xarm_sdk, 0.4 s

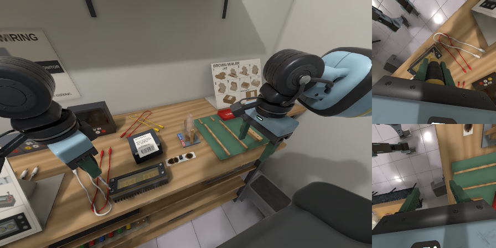R 350 -301 191, -1 0 -100, 100 0 -1, 75. L 435 127 193, 0 -1 -100, 81 58 -1, 29. Base. Head -21 39. Camera 194 -31 471, 72 -28 -63, -36 -93 0
right.set_servo_cartesian([349.8, -300.7, 190.9, -179.6, -0.2, 90.0])
right.set_gripper_position(576)
left.set_servo_cartesian([434.7, 127.0, 193.2, -179.6, 0.2, 125.6])
left.set_gripper_position(222)
base.move(0.0, 0.0, 0.0)
head.move(-21.1, 39.2)

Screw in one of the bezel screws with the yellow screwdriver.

right.set_servo_cartesian([350.2, -300.5, 190.9, -179.4, -0.3, 90.1])
left.set_servo_cartesian([437.6, 127.8, 190.1, -180.2, 0.2, 70.7])
left.set_gripper_position(0)
